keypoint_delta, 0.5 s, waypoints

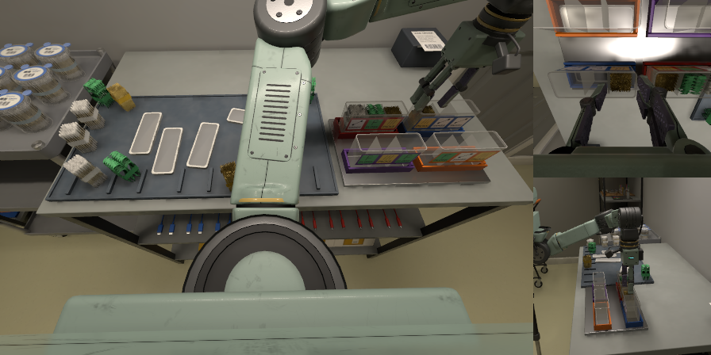R 382 324 395, 0 100 0, -100 0 -3, 49. Base. Head -1 60. Camera 432, 0 87 50, 100 0 0

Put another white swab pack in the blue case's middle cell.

R316487464504500513495500486
